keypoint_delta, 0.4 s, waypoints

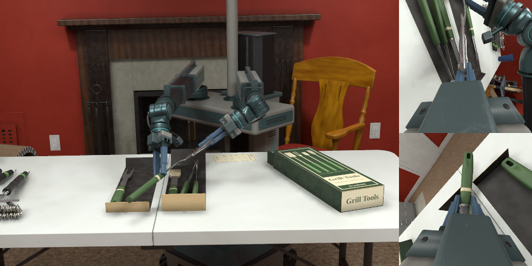R -138 562 1639, 2 68 -74, -64 58 51, 27. L 0 532 1840, -82 55 -14, -57 -80 19, 4. Camera 663, -1 25 97, 100 2 0

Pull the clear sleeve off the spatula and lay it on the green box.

R523497460475514511507482483 L602495560494485494497494493
